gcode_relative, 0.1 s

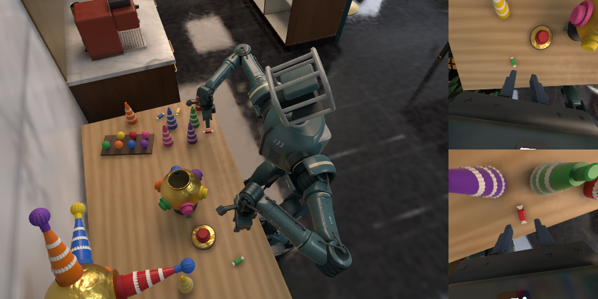R 297 -376 84, 0 0 -100, -18 -98 0, 46. L 366 281 272, 21 -1 -98, -27 -96 -5, 29. Base. Camera 530 688 1334, -17 -56 -81, -95 30 -1

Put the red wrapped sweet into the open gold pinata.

T2 G91 G1 X-8.4 Y15.3 Z-1.4 A-1.1 B-0.9 C4.1 S29.1
